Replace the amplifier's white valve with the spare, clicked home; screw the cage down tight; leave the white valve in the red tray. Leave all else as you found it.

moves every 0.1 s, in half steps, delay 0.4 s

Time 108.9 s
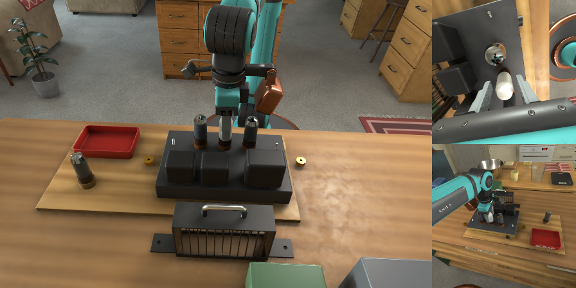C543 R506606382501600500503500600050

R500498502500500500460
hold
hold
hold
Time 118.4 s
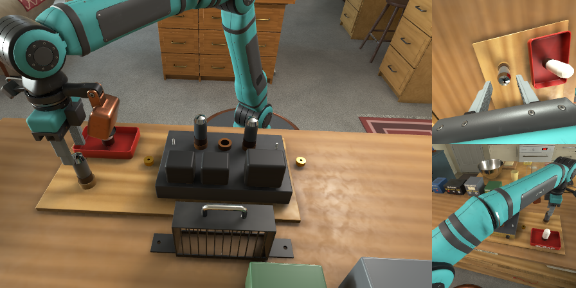C543 R425607360500600500503500600050

hold
hold
hold
R502498502500500500460
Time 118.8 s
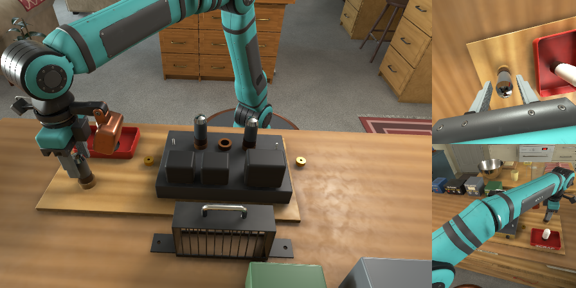C543 R425616360500600500503500600050

R502498502500500500460
R502498502500500500460
hold
hold
R504496500500500500460
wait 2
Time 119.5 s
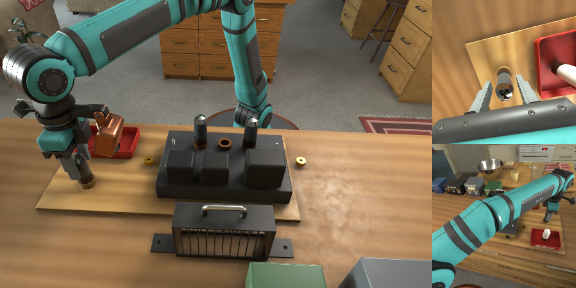C543 R425617360500600500503500600050

R502496502
hold
hold
R502492502
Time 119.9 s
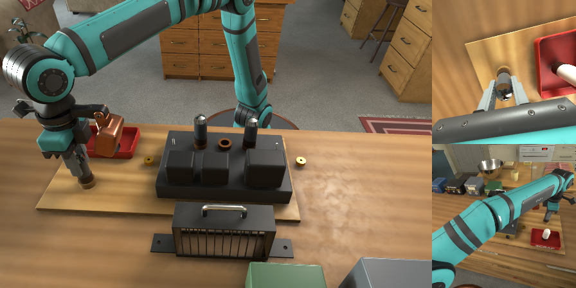C543 R425617360500600500503500600030

R502486502
R502468502
R504450502
R516428505
R534416509
R563410518
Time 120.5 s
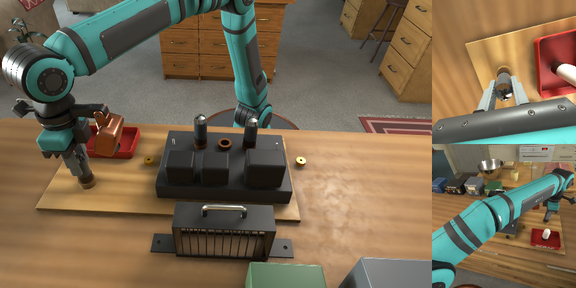C543 R425616360500600500503500600030

R591412525
R615422532
R633432538
R641440539
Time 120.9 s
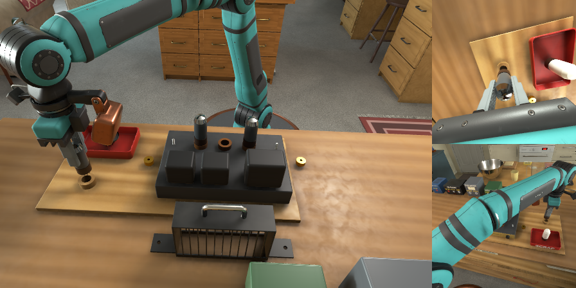C543 R427608361500600500503500600030

R645442539
R645442539
R645442539
R645442541
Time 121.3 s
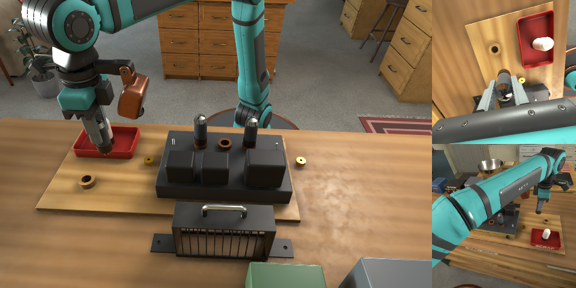C543 R442595365500600500503500600030

R645444541
R647452541
R645464539
R635490537
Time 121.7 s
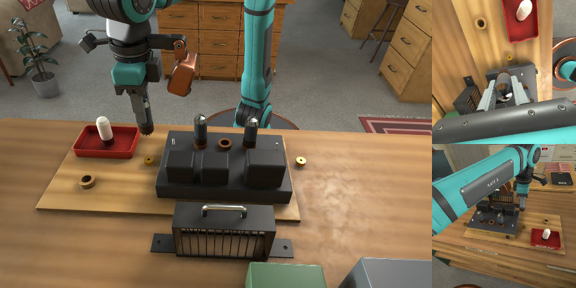C543 R465586371500600500503500600030

R617518534
R587554525500502498500
R559582516
R532594509
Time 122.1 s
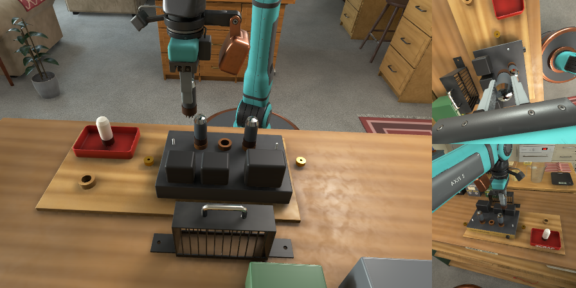C543 R488578377500600500504500600030

R516590505
R506566504
R502544504
hold
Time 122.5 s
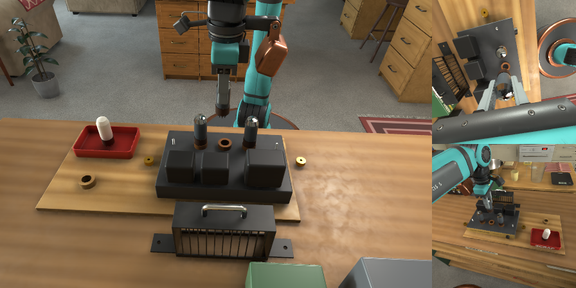C543 R504584381500600500504500600030

R500508502
hold
hold
hold
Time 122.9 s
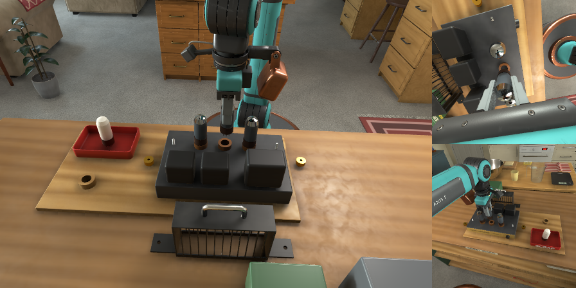C543 R506597382500600500504499600030

hold
R498498502
hold
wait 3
R500500502
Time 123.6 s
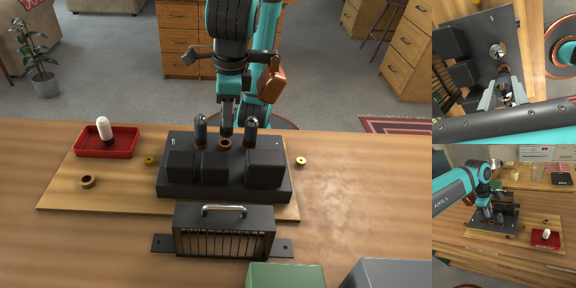C543 R506598382500600500504500600030

R500504502
R500512504
R500518504
R502524504
R502528504
R502528502
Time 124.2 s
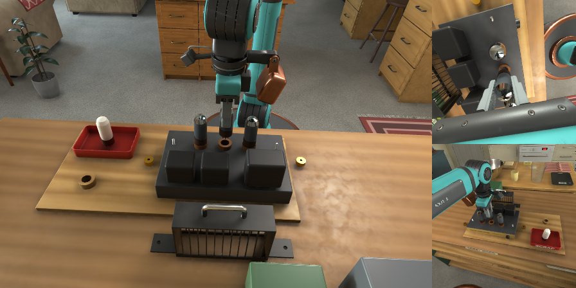C543 R506599382500600500504500600030

R500526502
R500522502
R500520502
R500516502
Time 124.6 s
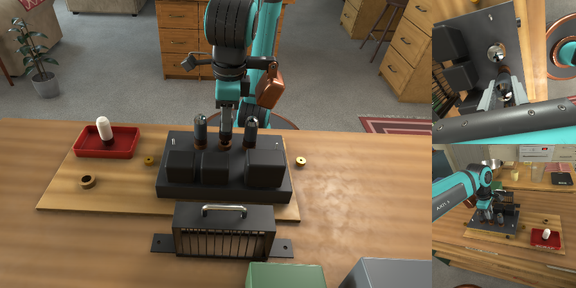C543 R506602382500600500504499600030

R500518502
R500522502500500500500
hold
R502522500
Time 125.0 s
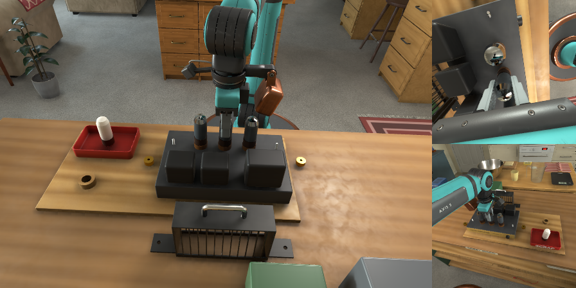C543 R506606382500600500504500600030

hold
hold
R502518500
R502514500
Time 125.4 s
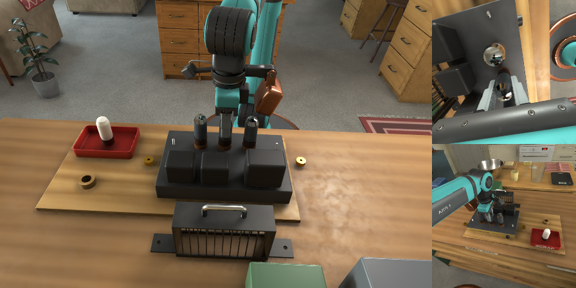C543 R506607382500600500504500600030

R502508500
R502502500
R502498500
R502494500
hold
hold
hold
R502498502
hold
R502498502500500500500
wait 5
R502496502500500500520
R502492500
R502482500
R500468500
R500442502
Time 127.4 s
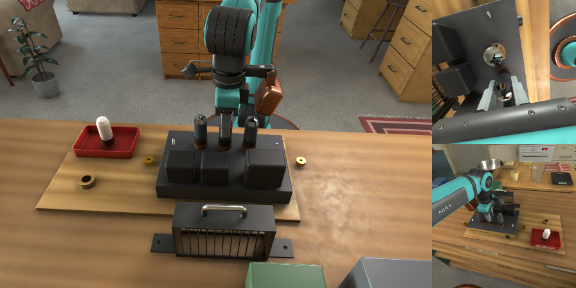C543 R506606382500600500504500600030

R500418500
R499396488
R501388472500500500497
R500398444
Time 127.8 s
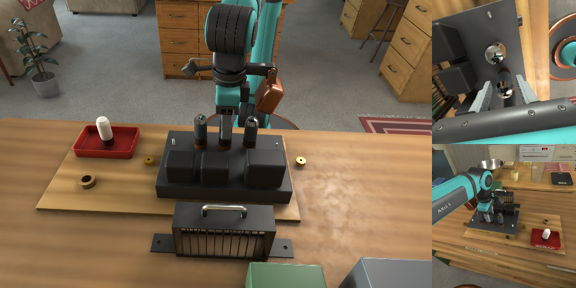C543 R506605382500600500504500600050

R499414418500500500495
R495444388
R496472368500500500497
R496500356
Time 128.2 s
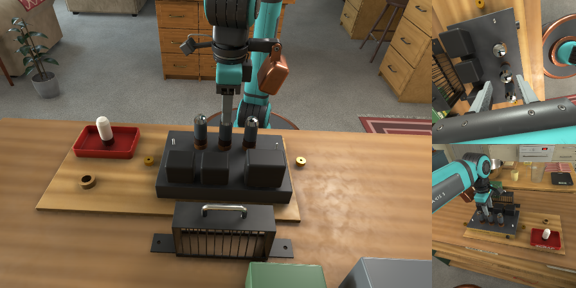C543 R506590380500600500504500600049

R496520352500500500497
R496534352
R496542356
R496542368
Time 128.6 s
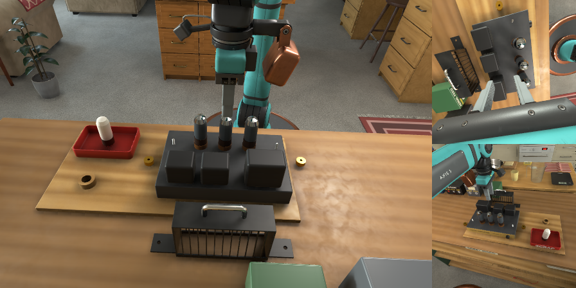C543 R505580368500600500504500600041

R497536386
R498526414
R499518440498498500497
R499508468
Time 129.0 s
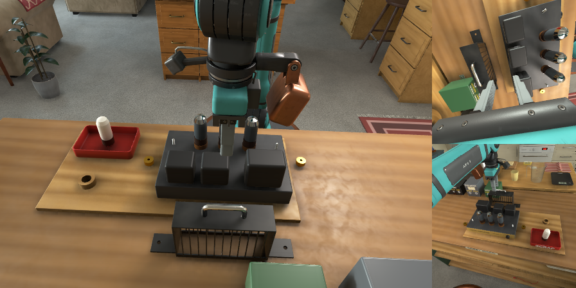C543 R505583344500600500504500600038

R499502486
hold
hold
hold
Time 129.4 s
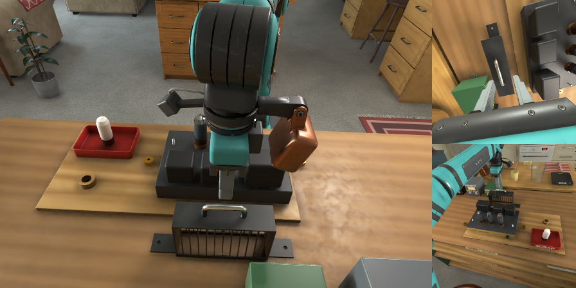C543 R504589325500600500504500600036

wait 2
R500508502500500500497
R500522502502500500495
R500544502
R500560500
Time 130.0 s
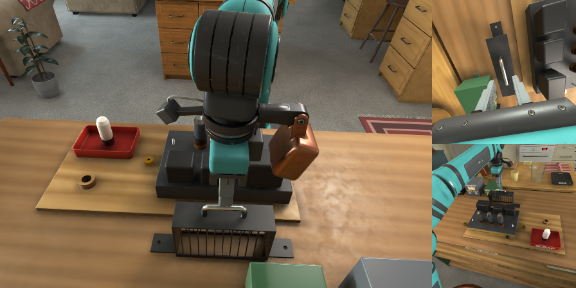C543 R504589323500600500504500600035

R500566500
R500560502
R500544502
R502528502
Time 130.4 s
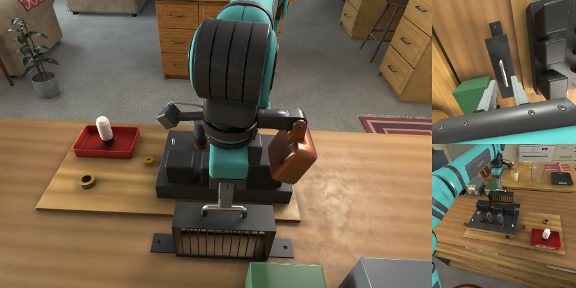C543 R504593323500600500504500600030

R502514502
hold
hold
hold
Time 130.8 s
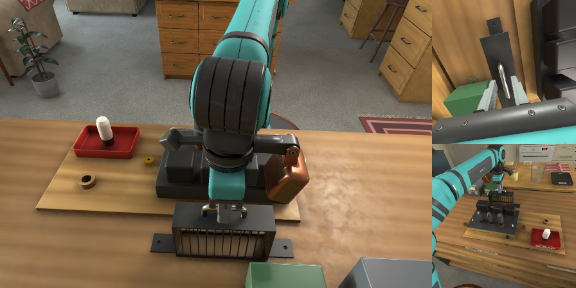C543 R504603323500600501504499600030

R500498502498500502470
hold
R500496502
R500496502500500500500
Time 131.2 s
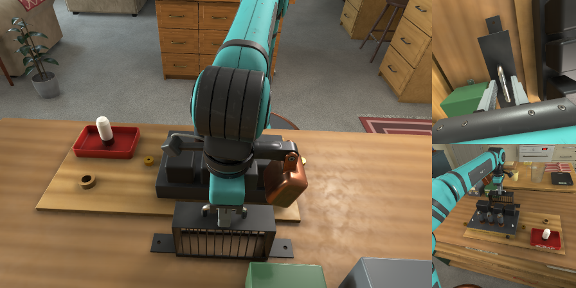C543 R504605323500600501504499600030

hold
hold
hold
hold
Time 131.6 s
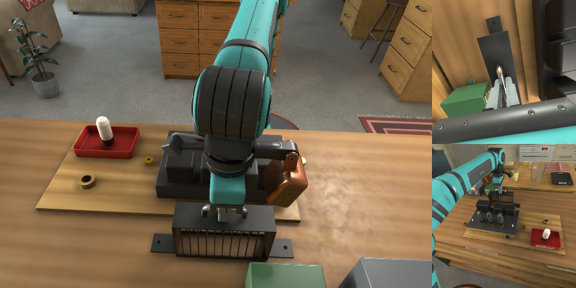C543 R504605323500600500504500600009

R500490502
R500480502
R500458502
R500434502
R500404504
R500382508
R501372522
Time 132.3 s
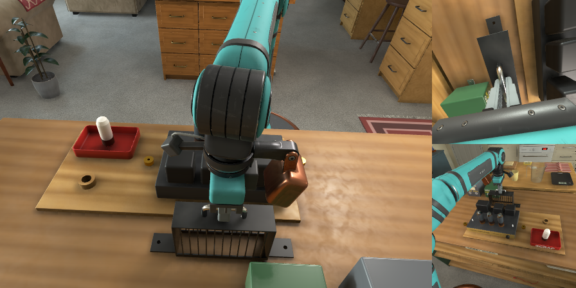C543 R504604323500600500504500600009

R503376540
R504390568
R505406594
R504420616
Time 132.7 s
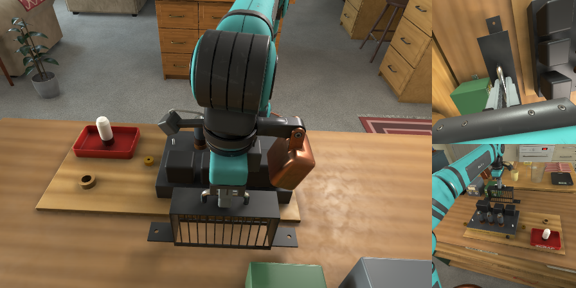C543 R504592323500600500504500600009

R504430630
R505440636
R507450640
R507464644
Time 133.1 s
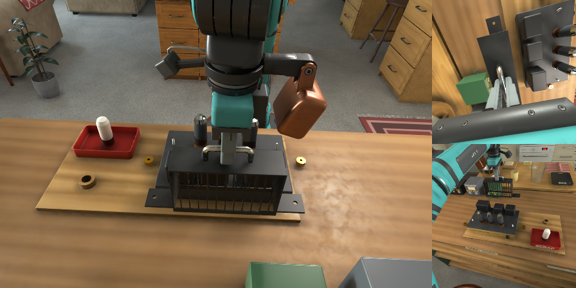C543 R504576329500600500504500600009

R507476644
R507484634
R504490618
R503494590
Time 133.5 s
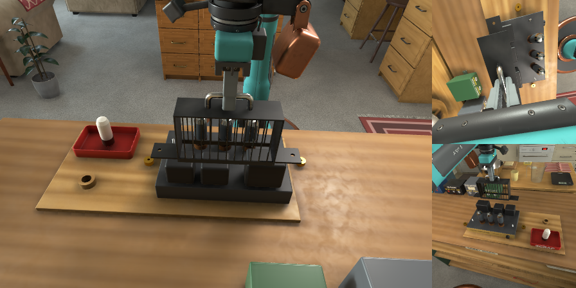C543 R505564352500600500504500600009

R502496564
R503496538
hold
hold
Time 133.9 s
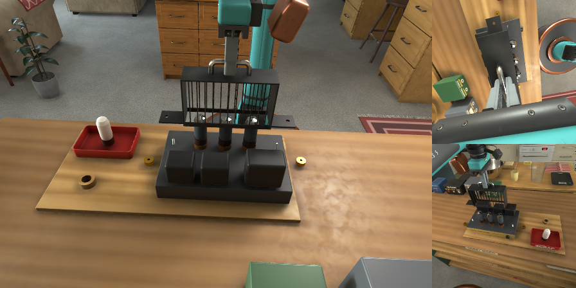C543 R506562374500600500504500600009

hold
hold
R500502502
R500512502
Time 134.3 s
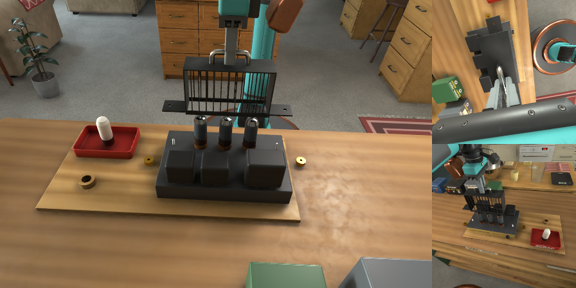C543 R506562382500600500504500600009

R500528502
R500546502
R500562502
R500574502
R500578502
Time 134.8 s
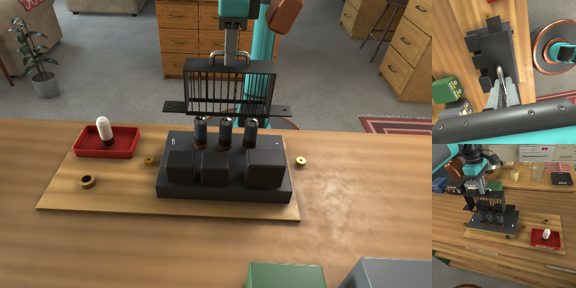C543 R506563382500600500504500600009

R500574504
R502560504
R502542504
R502522502
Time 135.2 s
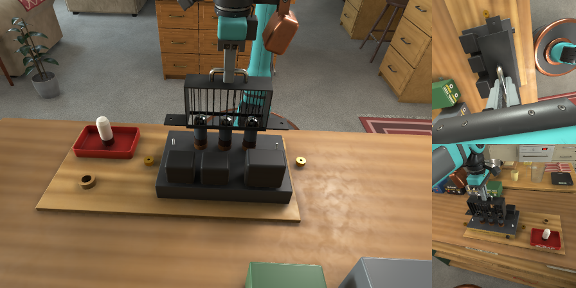C543 R506573382500600500504500600009

hold
R500500502
hold
hold
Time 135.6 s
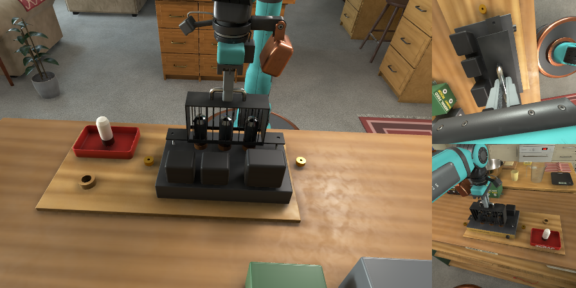C543 R506583382500600500504500600009

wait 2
R500500502
R500504502
R500508502
R500510502
R502512502
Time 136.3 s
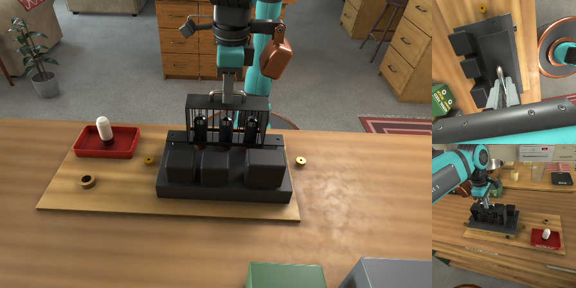C543 R506584382500600500504500600009

R502512502
R502512502
R500512502
R500512502
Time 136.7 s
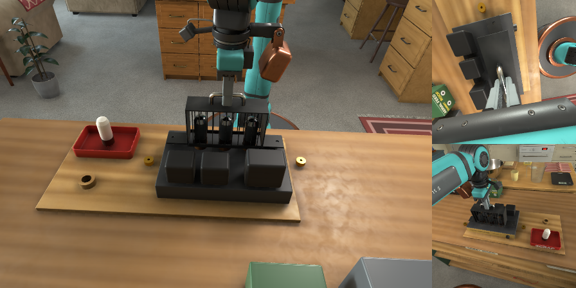C543 R506586382500600500504500600009

R500512502
R500510502
R500510502
hold
